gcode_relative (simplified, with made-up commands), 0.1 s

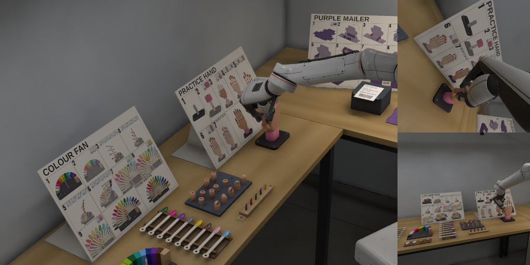R 694 156 127, 24 -44 -86, 90 45 2, 4, tips 22 48 177, 23 81 179, 9 64 89, -14 61 79, -31 60 72. Base. Camera -857 1221 1200, 76 -40 -51, -49 -87 -6

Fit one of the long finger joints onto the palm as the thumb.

G91 G1 X0.2 Y0.2 Z0.4 A0.0 B0.0 C0.0 S0.0
M100 (thumb) -0.1 -2.9 1.0
M100 (index) -0.3 2.6 0.7
